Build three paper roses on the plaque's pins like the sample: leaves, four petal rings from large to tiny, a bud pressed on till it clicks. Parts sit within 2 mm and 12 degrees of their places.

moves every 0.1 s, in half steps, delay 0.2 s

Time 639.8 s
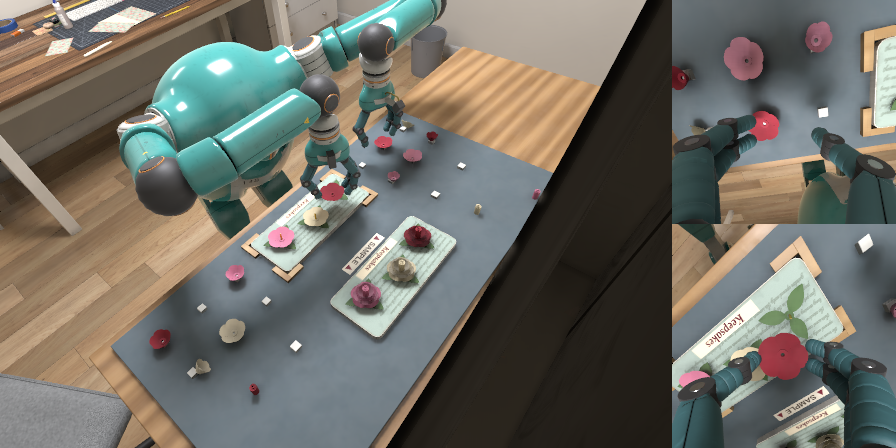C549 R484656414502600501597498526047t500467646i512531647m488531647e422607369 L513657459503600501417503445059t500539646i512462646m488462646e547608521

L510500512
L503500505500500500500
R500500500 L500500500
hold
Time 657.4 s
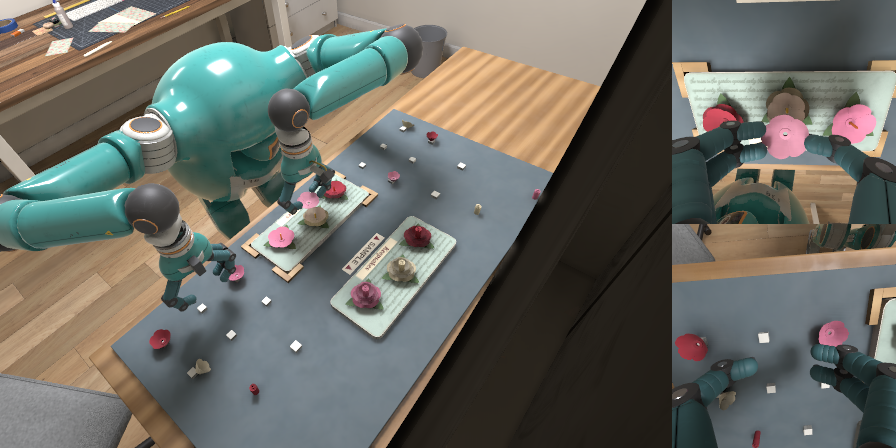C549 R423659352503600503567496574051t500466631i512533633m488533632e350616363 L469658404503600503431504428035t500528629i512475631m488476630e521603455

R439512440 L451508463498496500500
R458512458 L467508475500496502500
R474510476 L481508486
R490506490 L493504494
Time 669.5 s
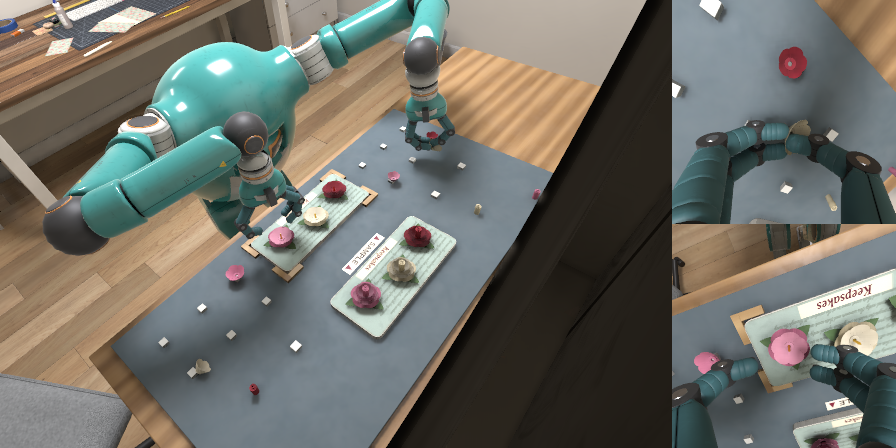C549 R452656387502600501582498557050t500466631i512533632m488533632e385613356 L544663449517598497597482482000t500510629i512496630m488497631e546607525

R447520442502482500500 L500526498497528495500
R457522454500486500500 L500520500497520495500
R470518469500492500500 L500516500498512498500
R481512482500496500500 L500514500
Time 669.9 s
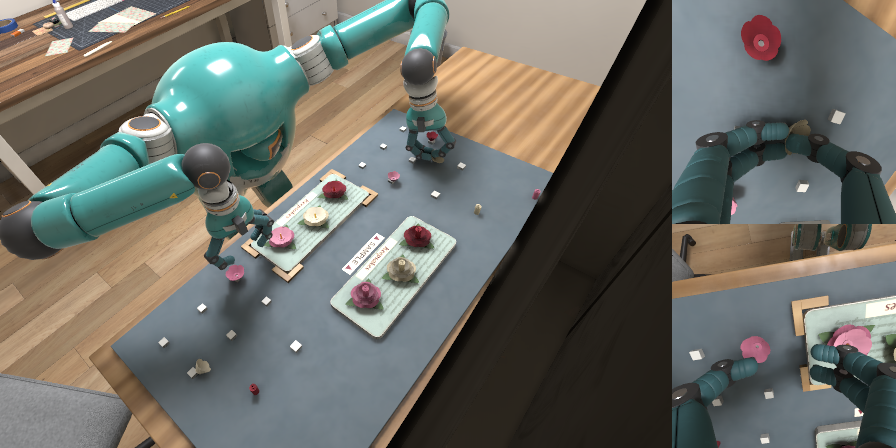C549 R440659375502600502573497569050t500466631i512533632m488533632e366616357 L544668446520597491589478460000t500510629i512496630m488497631e547608525

R494506491
R498502498
hold
hold
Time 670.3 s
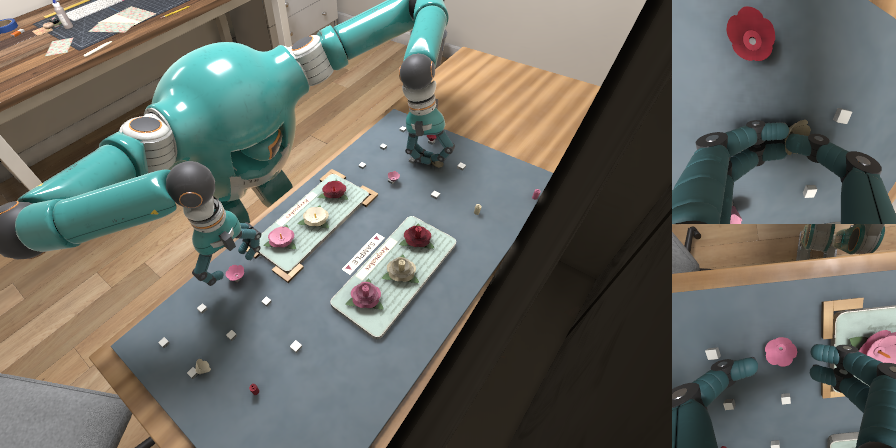C549 R434662369502600503569496573050t500466631i512533632m488533632e360617359 L544671446521597489585476454000t500510629i512496630m488497631e547609526

R500510500t500504498i500496498m500496498 Lt500499500m500501499
R500522500t500505498i500495498m500495498 L498500502t500499500i500501500
R498528500 Lt500501500i500499500m500499500
R498526500i500496499m500495499 L498500502t500502500i500498500m500497500
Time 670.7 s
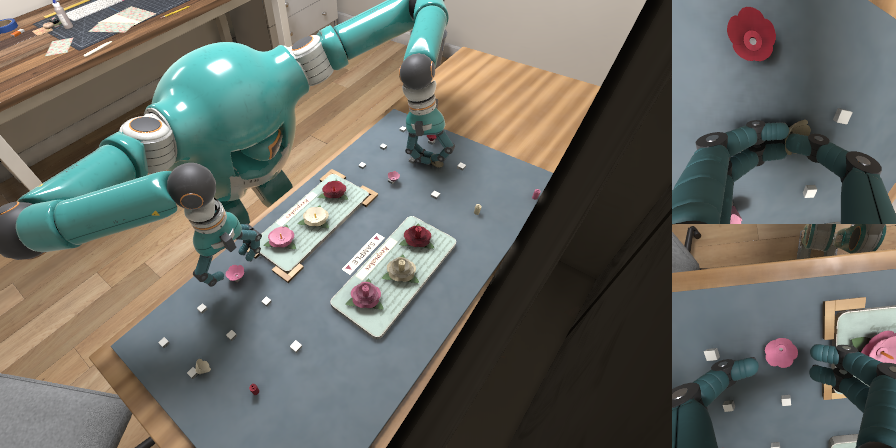C549 R434663369502600503569497573049t500466631i512533632m488533632e360617359 L544671446521597489586476454000t500510629i512496630m488497631e547609526

R500516500t500506500i500495500m500495500 Lt500504500i500496500m500496501
R500506500t500507500i500495500m500495500 L500498500t500505500i500495500m500495500
R500502500t500505500i500495500m500495500 L500494500t500505500i500491500m500491500
Ri500495500m500495500 L500490500t500502500i500493500
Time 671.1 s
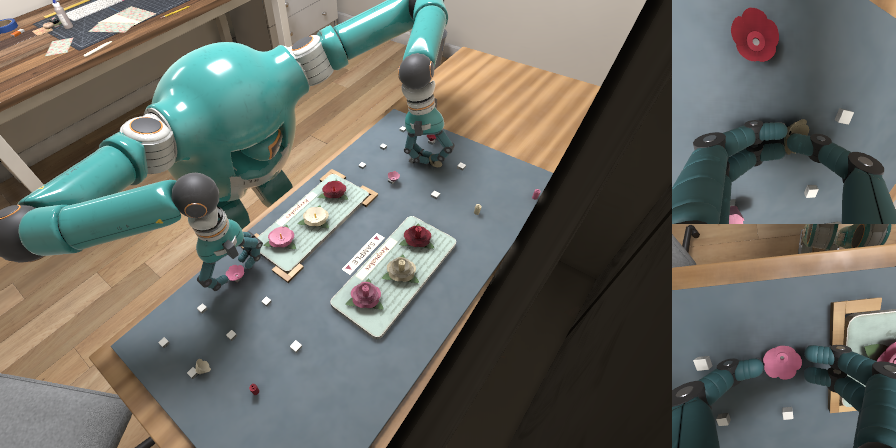C549 R434668369502600503569497572036t500473630i512527631m488526630e359619359 L544671447521597489586476454002t500513630i512494631m488494632e547609526

Rt500501500i500495500m500495500 L500486500m500495499
Rt500497500i500495500m500501500 L500480500
Ri500495500 L500472500
Ri500495500m500502500 L500468500e494484501
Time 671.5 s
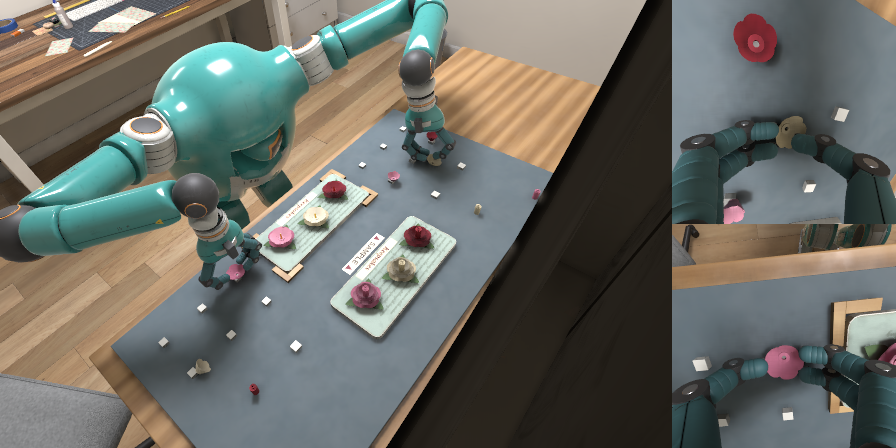C549 R434668369502600503569497573029t500476630i512522631m488522631e359619359 L544669447521597489586476454012t500516630i512487631m488487631e546609527

Ri500495500 L500470500e496488501
Rt500499500i500495500 L500476500e496490499
Rt500504499i500499499m500499499 L500488500e498494500
hold
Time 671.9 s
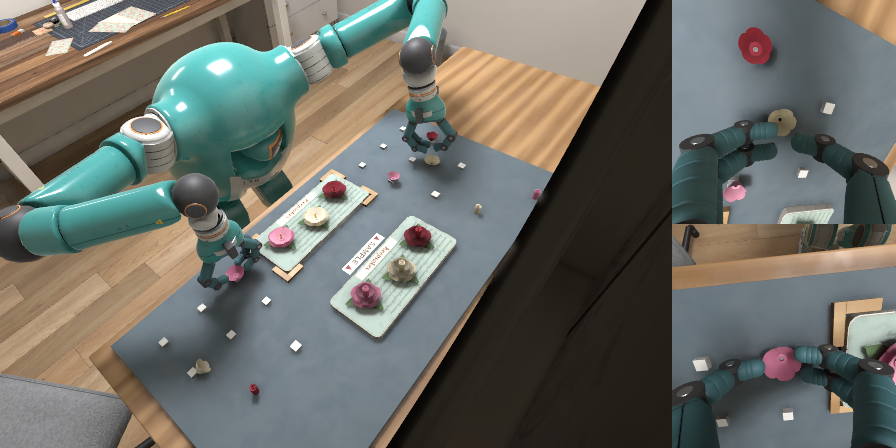C549 R434668369502600503569497573030t500473630i512517631m488523631e359619359 L544663447521597488586476454012t500515630i512486631m488486630e546607527

Rm500499500
Rm500499500
R502498500i500498499 L500500500500502500500t500504500i500496500m500496500
R502488500 L500502500504512503500t500512500i500487500m500487500
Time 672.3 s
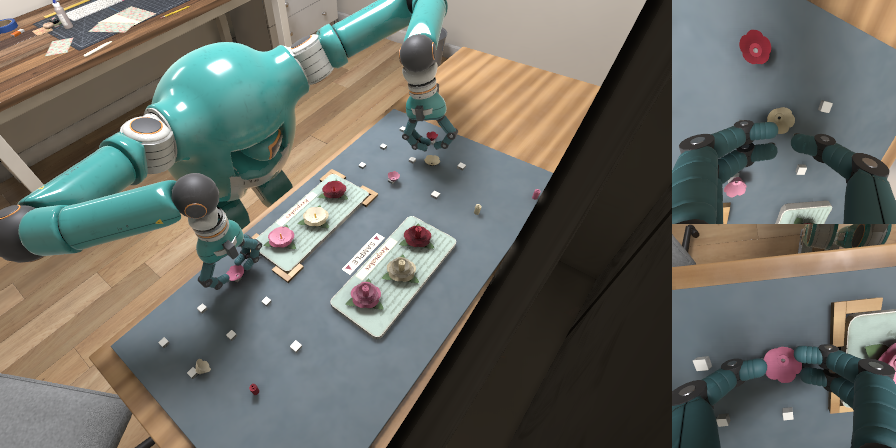C549 R434668369502600503569497573028t500475629i512517631m488523630e359619359 L544661447521597489586476454012t500515630i512486631m488486630e545606527

R505474503 L502504500507524506500t500519502i500481502m500481502
R519460514500508500500 L502506500509532508500
R535454528501520504500 L502506500511534508500
R544462536501528506500e563480491 L502504500511534508500
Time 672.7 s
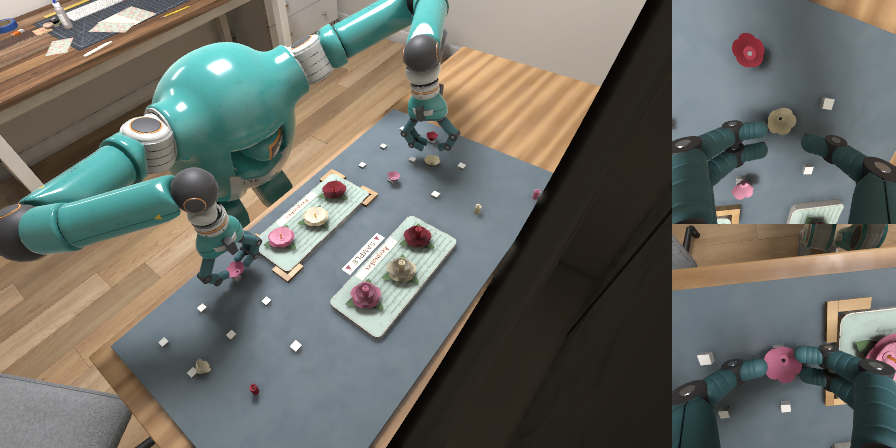C549 R435664369502600503569497572027t500476629i512517631m488522630e360618358 L544662447517598490580480443038t500529631i512473632m488474632e546606527

R549474537501534506500 L502504498511534508500t500501500
R549484537501536506500 L502502498509532508500
R549492537501536506500 L504502501509532508500
R549498537501534504500 L504504501509534508500
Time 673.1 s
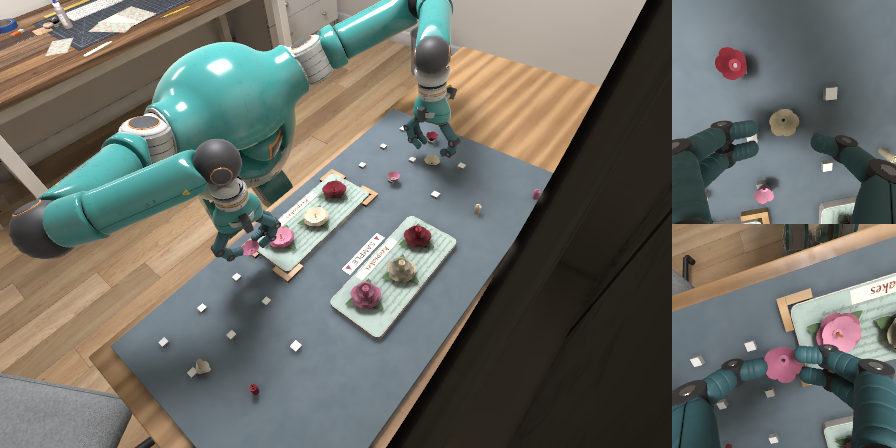C549 R444657377499600503583499555027t500476629i512517630m488522630e373615357 L544663447509599494564490424051t500535631i512467633m488467632e546607525

R547504538501530504500 L504504501511534508500
R539508531501522504500 L504502499511532508500
R526508520502512502500 L504502501509528508500
R514504509 L502502500505518505500
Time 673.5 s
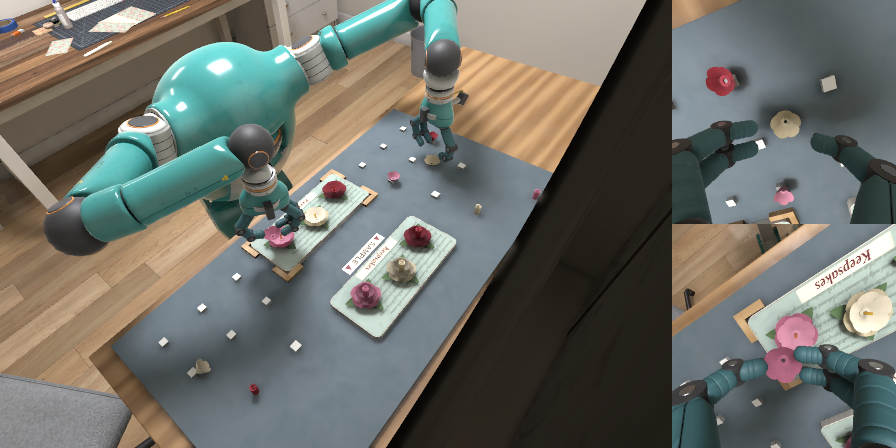C549 R454656384496600505593502536027t500476629i512517630m488522630e388614356 L545663447502600499546498411051t500535631i512467633m488467632e547607522

R504502503500502498500
hold
hold
R499500504500500502500 L500516500t500495498i500504498m500504498
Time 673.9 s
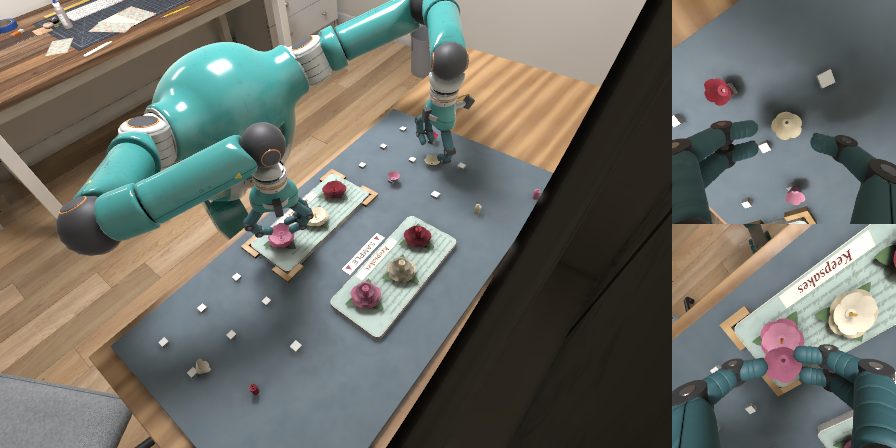C549 R457658387495600506595503530027t500476629i512517630m488522630e392614357 L545664447498600504533504406051t500535631i512467633m488467632e547608520

R496502507 L500530500t500494498
R496506509501500504500 L502536500i500504498m500504498
R494508511 L500534500i500505499m500505499
R494508511501500504500 L500524500t500493500i500505500m500505500
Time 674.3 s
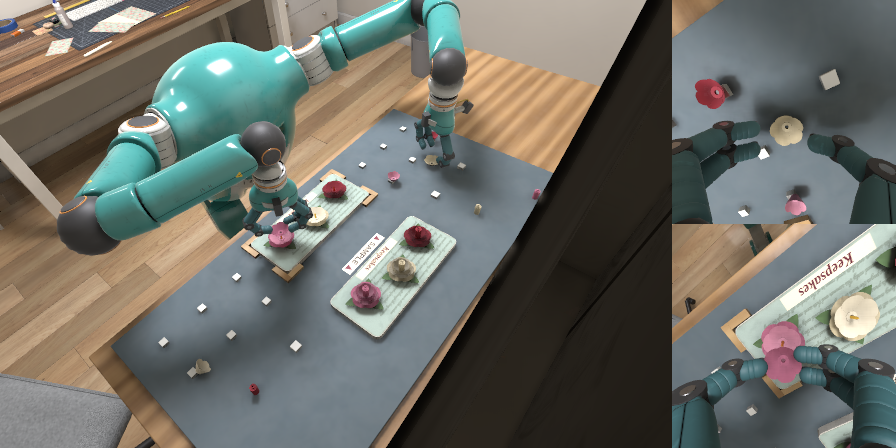C549 R457658387494600506595504530027t500476629i512517630m488522630e392614357 L545667447499600504533504406045t500531630i512470631m488470631e548609520

R496508507 L500512500i500505500m500505500
R497508504502500502500 Lt500496500i500505500m500505500
R498508502 Lt500498500i500505500m500505500
R500510502 Lt500504500i500505500m500499500
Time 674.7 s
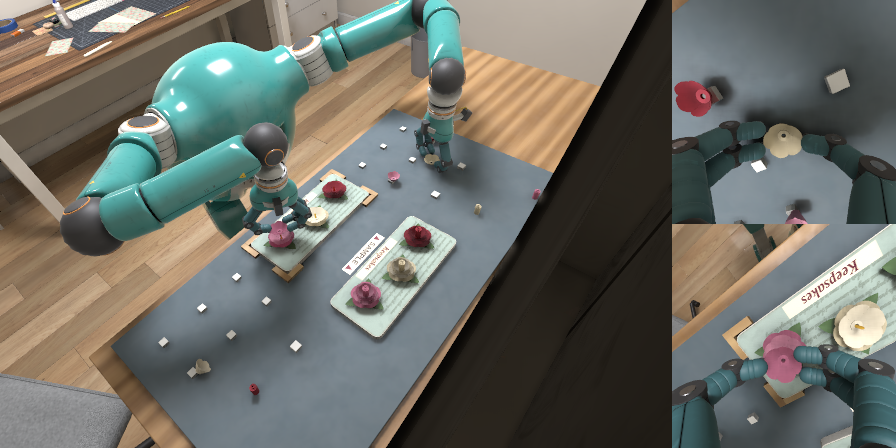C549 R456660390492599506595506530027t500476629i512517630m488522630e393615357 L545672447499600504533504406032t500524630i512475630m488475630e548610520

R500510500 Li500505500m500499500
R500512500 Li500505500
R500512500e496500499 Li500505500
R500508500e500494502 Li500505500
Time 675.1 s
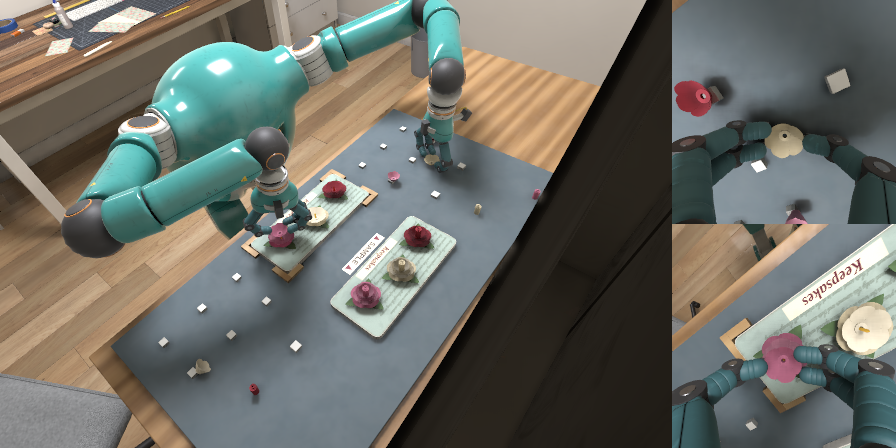C549 R456662390491599507595506530027t500476629i512517630m488522630e393616356 L545672447499600504533504406032t500527630i512481630m488476631e548610520

R500502500e498500500 Lt500497500i500499500
Lt500495499i500500499m500501499
hold
Ri500499500 Li500502499
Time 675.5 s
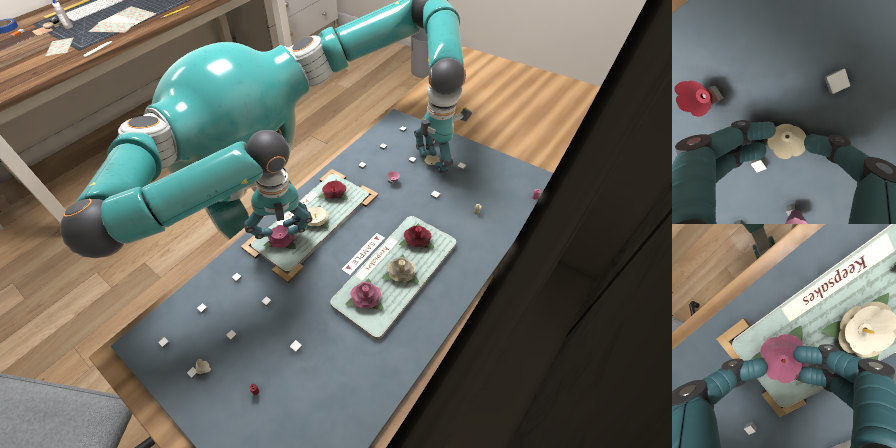C549 R455663390491599507595506530027t500476629i512517630m488522630e393616356 L545672447499600504533504406031t500527630i512483631m488475631e548610520

R500502500t500501500 L500498500m500501500
Rt500499500i500501500m500501500 L500494500t500499500
R500502500t500497500i500502500m500502500 L498486500e496488499
R500498500t500496500i500504500m500504500 L496480499
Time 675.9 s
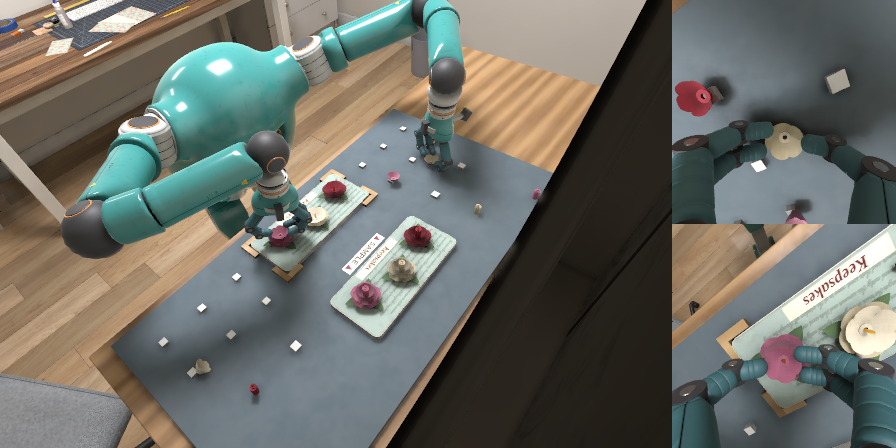C549 R455663390491599507595506530027t500476629i512517631m488522630e393616356 L545672447499600504533504406029t500525629i512482631m488476630e548610520

R500488500t500494500i500510500m500506500 L493476494
R500476498500502500500t500497500m500504500 L488474491
R499474494500508500500 L476474487500502500500
R494476489500516498500 L467476481500506500500
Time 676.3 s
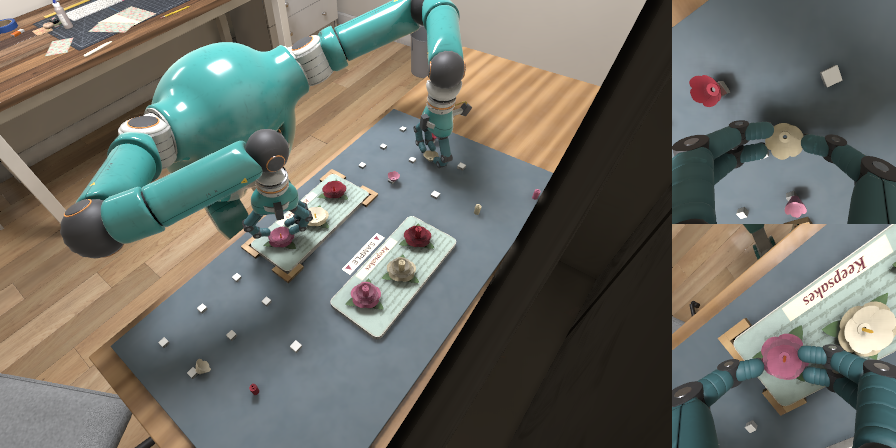C549 R455663390491599507595506530034t500472629i512521631m488526630e393616356 L545668447499600504533504406028t500525630i512482631m488477630e547608519

R492480482498526498500 L462482476500506500500
R488486477498534498500 L458486475500506500500
R486492470498538498500 L456490474500506500500
R485496466498538498500e461492500 L454490474500508500500
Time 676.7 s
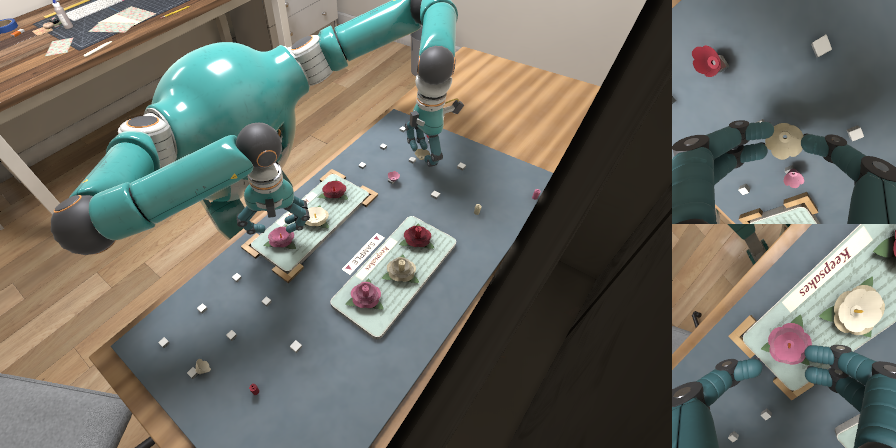C549 R454657387494600508599505515040t500471629i512528631m488528630e390613357 L537663442499600504530504405028t500525630i512482631m488477630e547606515

R483500462498538498500 L455492472500508500500
R482500461499538496500 L457494473500508500500
R482502459498538498500 L456496474500508502500
R482500459496538497500 L454494474500508502500e491486465
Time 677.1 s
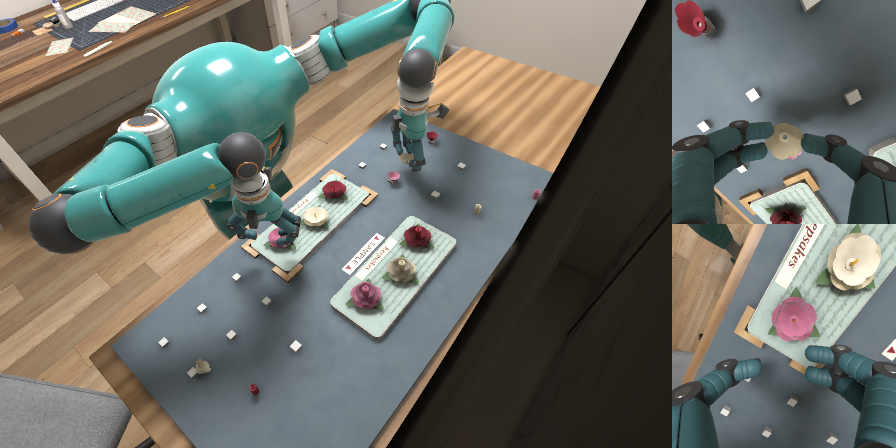C549 R451656379498600508599503487040t500471629i512528631m488528630e383612357 L527661436499600504525504403028t500525630i512482631m488477630e546604508

R482502459496536497500 L456494474500510500500
R482502461496536497500 L457494473500510500500
R482502461496538499500 L455496472500510500500
R482502461496538499500 L454496474500510500500
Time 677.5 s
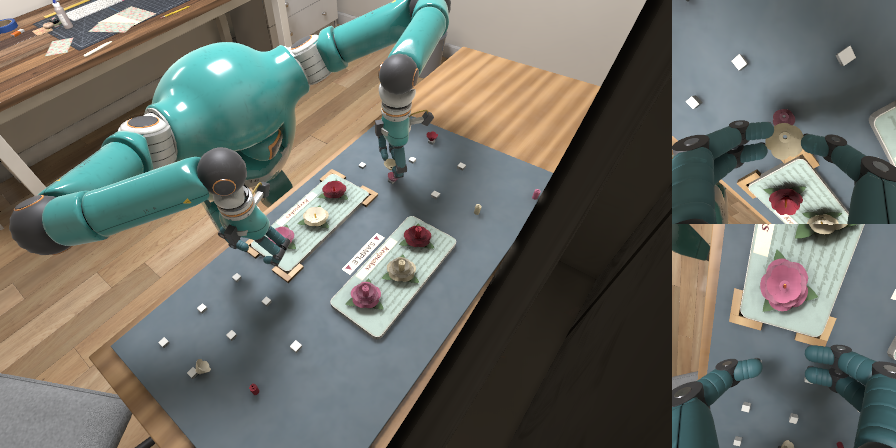C549 R447657371502600507591501460040t500471629i512528631m488528630e374613357 L518660431499600504518504402028t500525630i512482631m488477630e545601500

R482502459498538500500 L456496474498508500500
R482500459498538498500 L457496473498508502500
R482500461496536499500 L455496472500510502500
R483502462496536499500e478494506 L454496474500510500500t500498500e480488459
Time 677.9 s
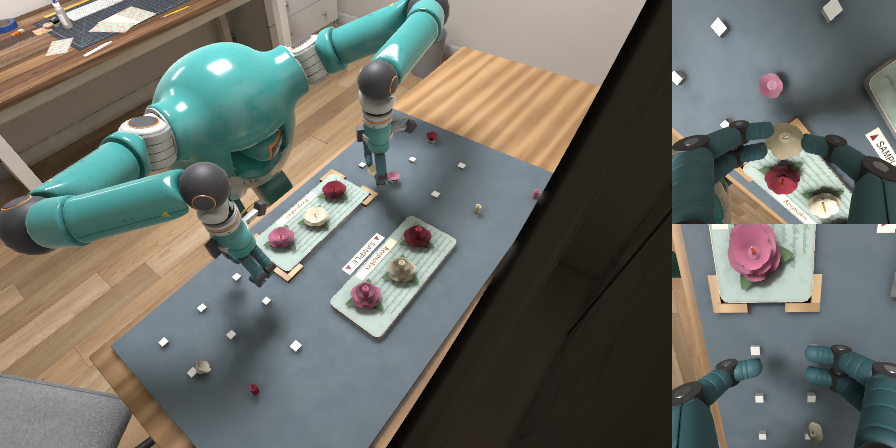C549 R443657362504600504576499435040t500471629i512528631m488528630e368613358 L508659425500600503511503401028t500525630i512482631m488477630e542600491

R483502462496538499500 L456498474500510500500m500501500e478488459
R482500461496538499500 L456498474500510500500t500498499e478492459
R482502459496538499500 L454500474500510500500e478494459
R482502459496538499500 L455500472500508500500
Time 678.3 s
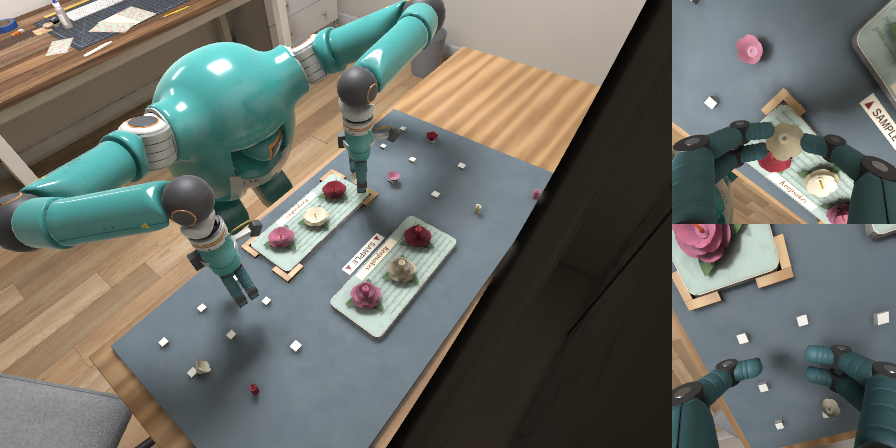C549 R440657355506600501558497419040t500471629i512528631m488528630e364613359 L500658420500600503505503400027t500524630i512483630m488477630e538598482

R483502462496536501500 L457500473500508500500
R482502461496536501500 L456500474500508500500
R482502461496538501500 L454500474498508502500
R482502459496538501500 L455500472498508502500
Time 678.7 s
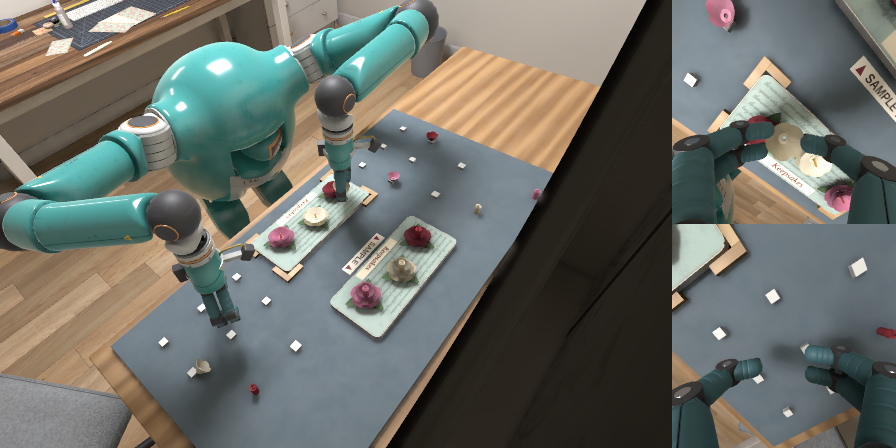C549 R436657346506600497533495406040t500471629i512528631m488528630e361613360 L490658414500600504498504400027t500524630i512483630m488477630e533597473

R484502460496538501500 L459500473500506500500
R484502460496538501500 L460500475500506500500
R483502462496538501500 L463502480500504500500
R483502462498536502500 L469504483500504500500
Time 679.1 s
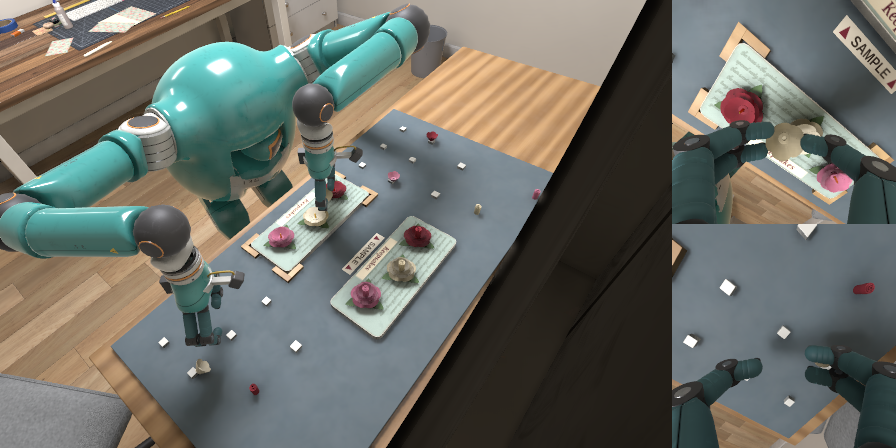C549 R432658336503600492501492400040t500471629i512528631m488528630e360613360 L479658408500600504492504400027t500524630i512483630m488477630e527597465

R483502462498536502500 L477506485
R485502462495538503500 L482506488
R487504467495538503500 L487504493
R486506470497538504500e508494500 L493502496500502500500
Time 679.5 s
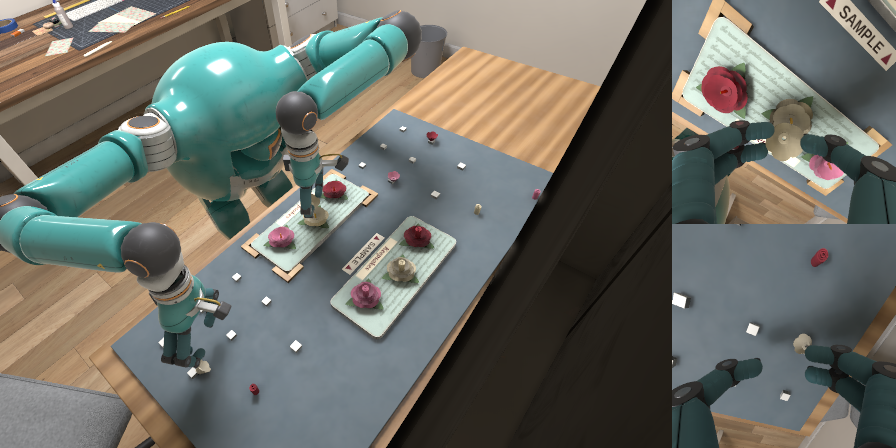C549 R428658328500600491474491404040t500471629i512528631m488528630e360614360 L473659404500600504490504401027t500524630i512483630m488477630e522597459

R487510475497536504500 Le494494499
R492510480498536502500
R497512487498538502500
R497512493497536504500
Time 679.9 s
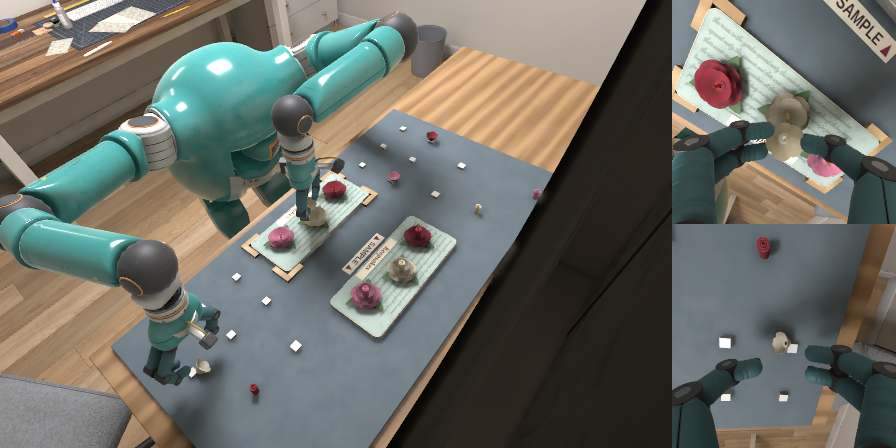C549 R425660321494599490448488415040t500471629i512528631m488528630e362613359 L472659403500600504489504401027t500524630i512483630m488477630e521597457

R498510498497530504500
R500506500498522502500
hold
R500500500500502500500
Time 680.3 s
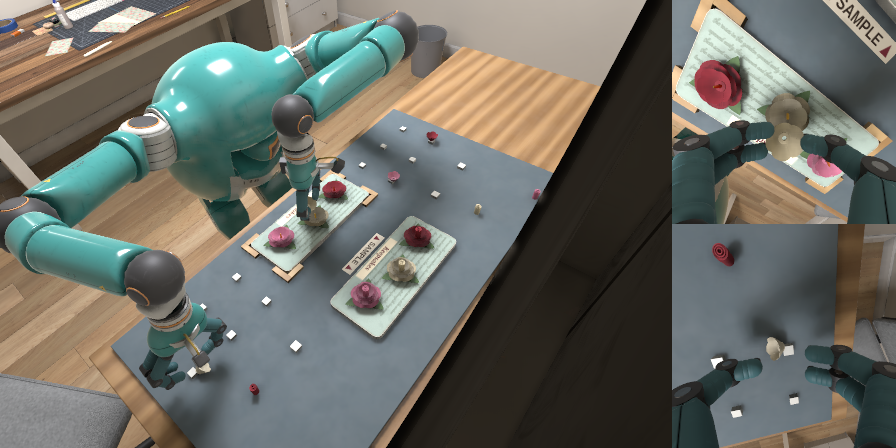C549 R425662320490599490430486429040t500471629i512528631m488528630e364614358 L472659403500600504489504401027t500524630i512483630m488477630e521597458

hold
hold
R500510498t500505500i500496500m500496500 L502502498495500495500
R501522496t500506500i500495500m500495500 L506502499492500488500
R499528496i500495500 L508504500487498483500
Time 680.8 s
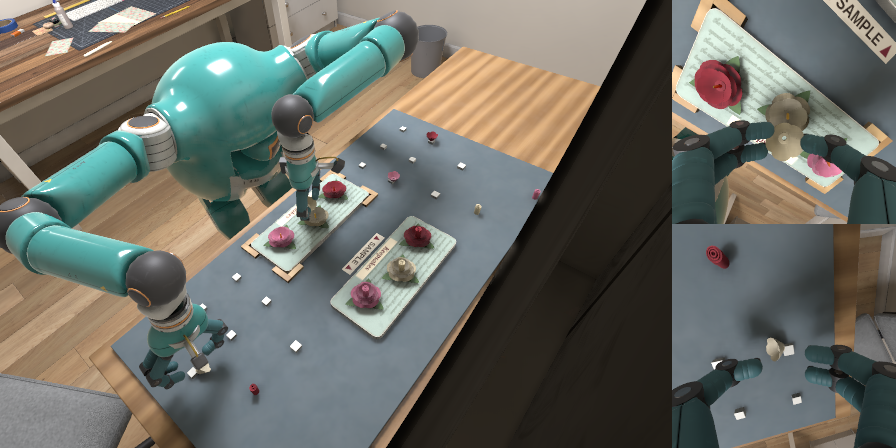C549 R425662320490599490427486433040t500471629i512528631m488528630e365614358 L472659403501600503489503401027t500524630i512483630m488477630e521597458

R499528496t500503500i500495500m500495500 L511506498486498481500
R498520498t500502500i500495500m500495500 L511508498487500483500
R500512500t500502500i500495500 L507508497489500485500
R498506500t500503500i500495500m500495500 L504508499494500491500
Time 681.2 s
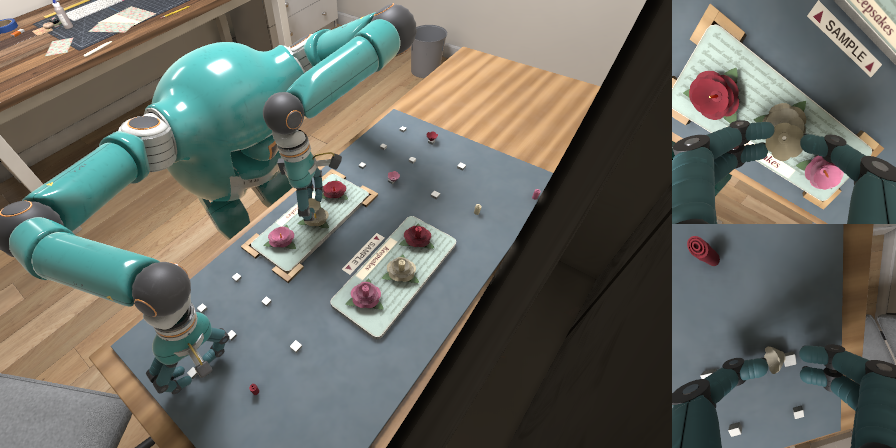C549 R425668319490599490427486433029t500476629i512522631m488522630e364616358 L474660403513599494489495401027t500524630i512483630m488477630e519594459

Rt500503500i500495500m500495500 L502510500497500495500
Rt500504500i500495500 L500510500
Rt500504500i500495500m500495500 L500510500
Rt500504500i500495500m500495500 L500510500
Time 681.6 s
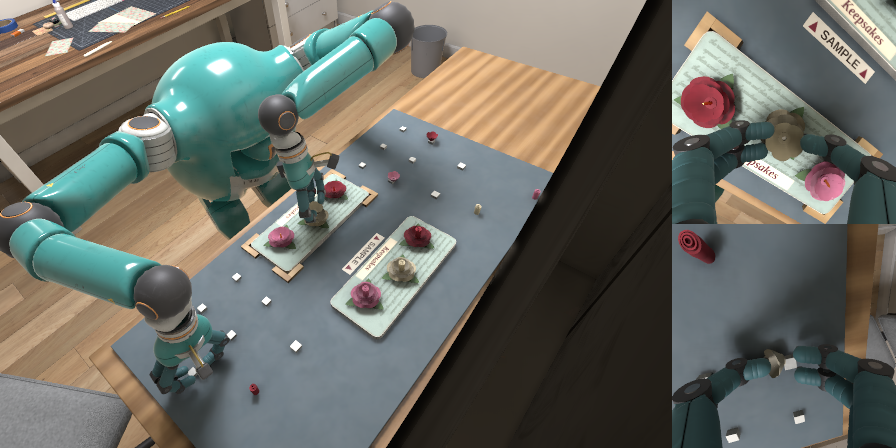C549 R424669319490599490427486433020t500479630i512516631m488517630e364617358 L475662403519598489489491401027t500524630i512483630m488477630e518593459

Rt500504500i500495500 L500512500
Rt500504500i500495500m500495500 L500508500
Rt500504500i500495500m500495500
Rt500504500i500495500m500495500 L500500500
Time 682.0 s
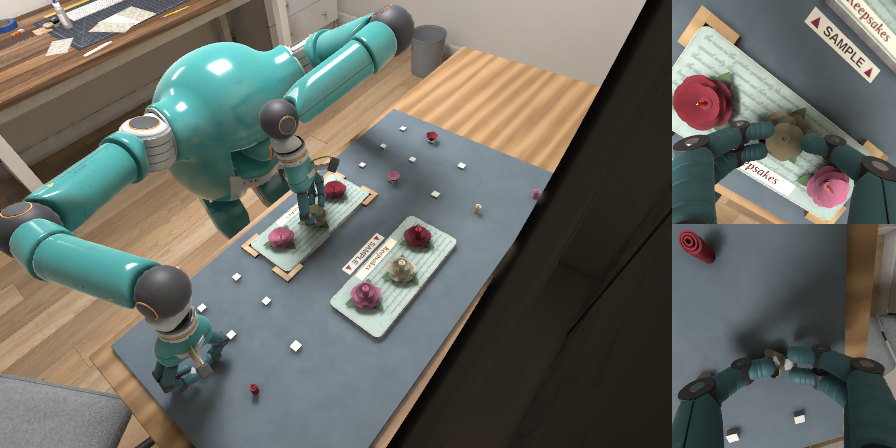C549 R424669319490599490427486433010t500484630i512511631m488512630e364617358 L475665402519598490489492401027t500524630i512483630m488477630e519594458

Rt500505500i500495500m500495500
Rt500505500i500497500m500496500
Rt500505500
Rt500505500
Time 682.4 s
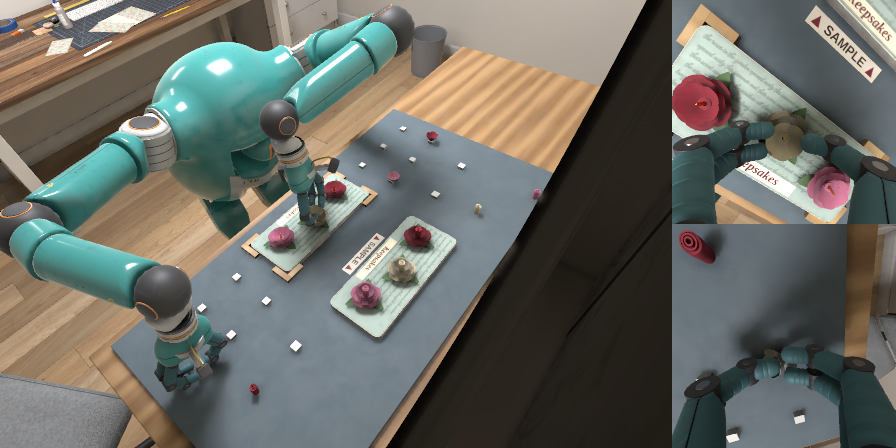C549 R424669319490599490427486433000t500489630i512505631m488506630e364617358 L475665402519598489489491401027t500524630i512483630m488477630e519594458

Rt500501499i500498499 Lt500499500i500501500
Lt500501500i500499500m500499500
Rt500499498m500499499 Lt500503500i500498500m500498500
Rt500501499i500498499m500498499 Lt500504500i500496500m500496500
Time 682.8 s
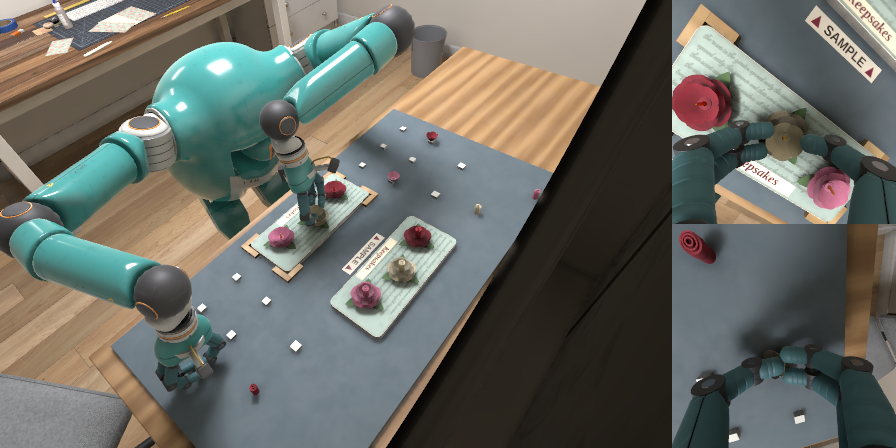C549 R424669319490599490427486433000t500492630i512505631m488505631e364617358 L475665403519598489489491401027t500524630i512483631m488477630e519594458

Lt500506500i500491500m500493500
Lt500504500i500490500m500495500
hold
hold
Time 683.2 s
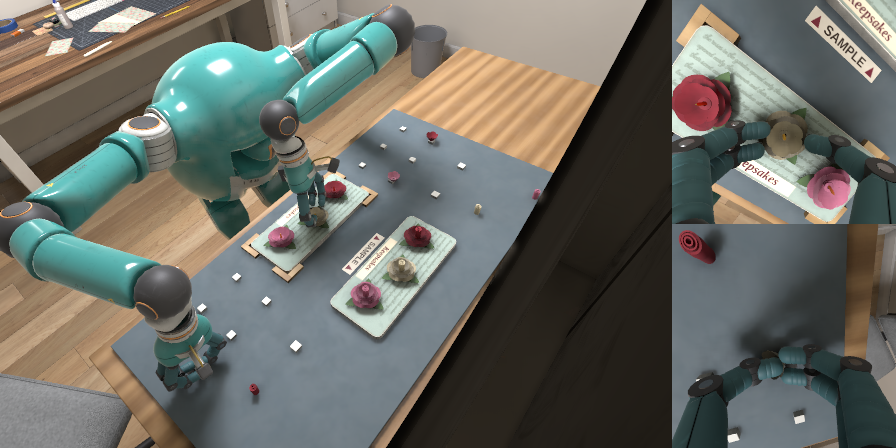C549 R424669319490599490427486433000t500491630i512504630m488504630e364617358 L475665402519598489489491401037t500529630i512477631m488473630e519594458

Li500498500
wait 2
L500498500
L502488500
L507476506
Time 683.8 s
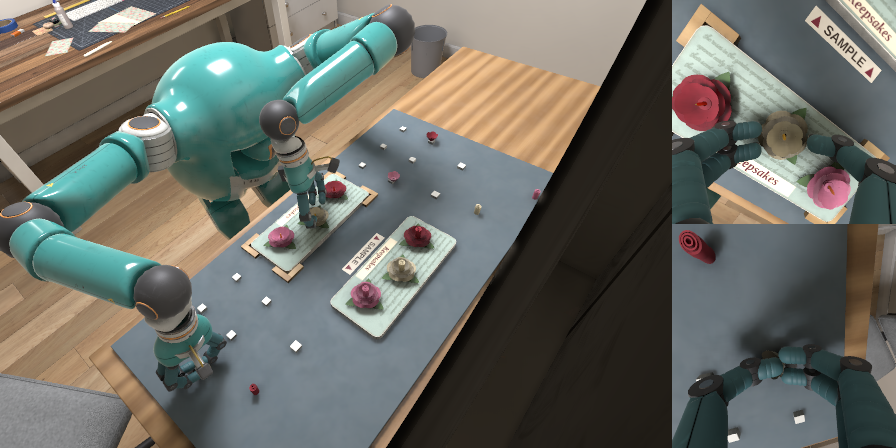C549 R424669319490599490427486433000t500491630i512504630m488504630e364617358 L475665402519598489489491401043t500531630i512471631m488471630e519594458

L524470521
L543470540502504500500
L562480556504506503500e553492570
L574492567503508505500e562502585
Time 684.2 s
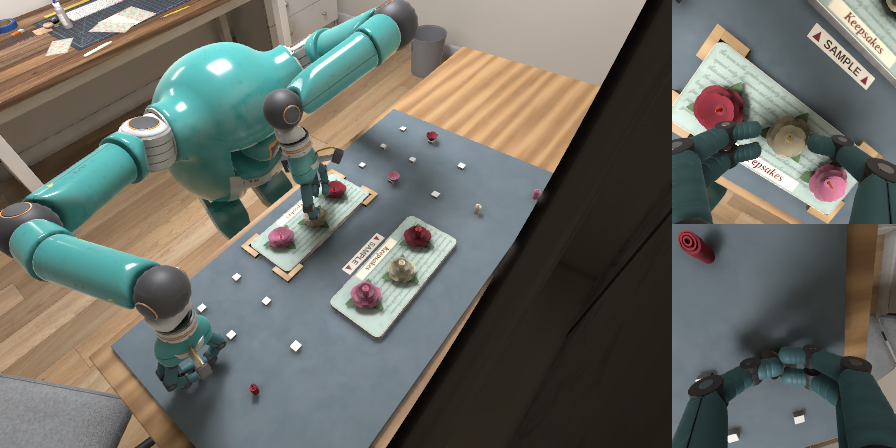C549 R424669319490599491427486433000t500491630i512504630m488504630e364617358 L478660406519598489489492401043t500531630i512471631m488471630e520592461

L579500570505510505500e563512591
L577502569505510505500
L577502569507510506500
L577502569507512506500
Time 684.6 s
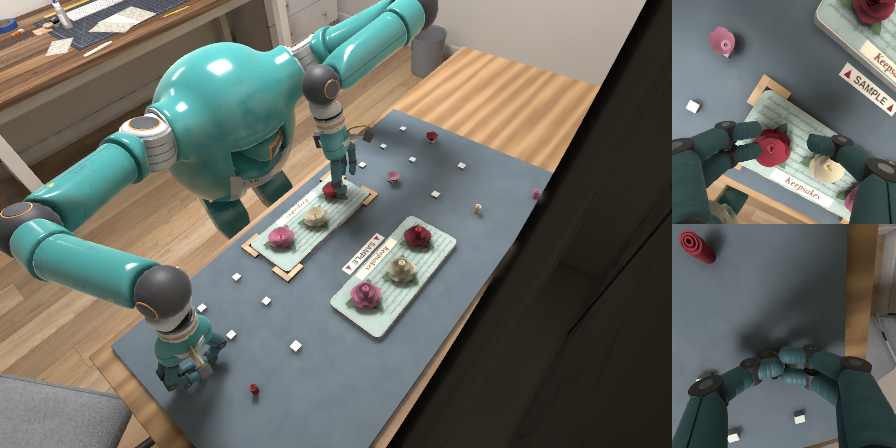C549 R424669319490599491427486433000t500491630i512504630m488504630e364617358 L494658420515599491482494402043t500531630i512471631m488471630e533592478

L577504569507514506500
L577506569505514505500e524524599
L579508570507512506500e516524597
L578506567507512506500e511526594
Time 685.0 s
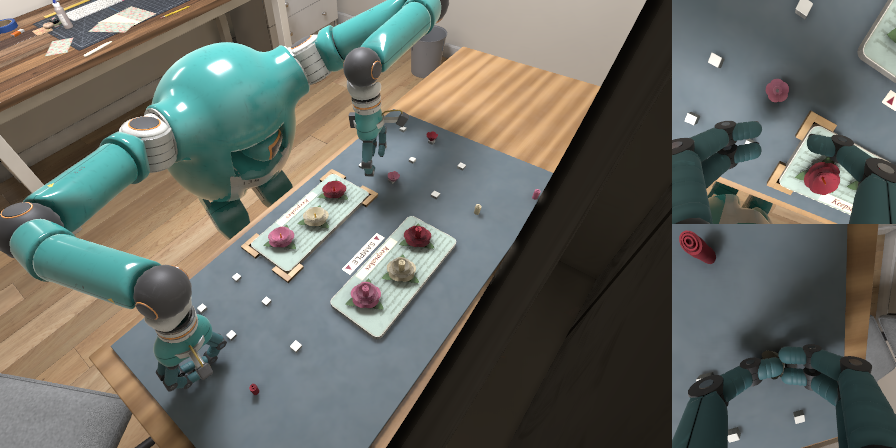C549 R424669319490599490427486433000t500491630i512504630m488504630e364617358 L511659435509599494473497404043t500531630i512471631m488471630e543599499

L577506569507512506500
L577506569505512503500
L577506569505512503500
L578506567505510503500
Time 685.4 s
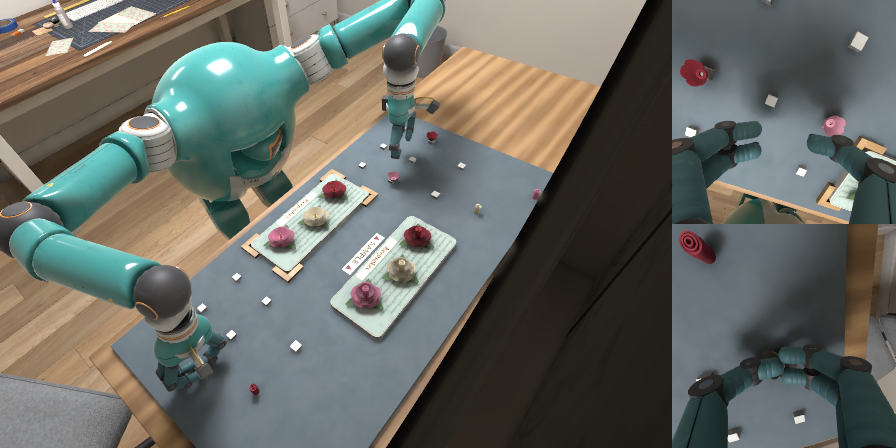C549 R424669319490599491427486433000t500491630i512504630m488504630e364617358 L528660450504600498465500406043t500531630i512471631m488471630e546604521

L571510562504508503500
L560512554504506503500
L541512539
L526510522502502500500
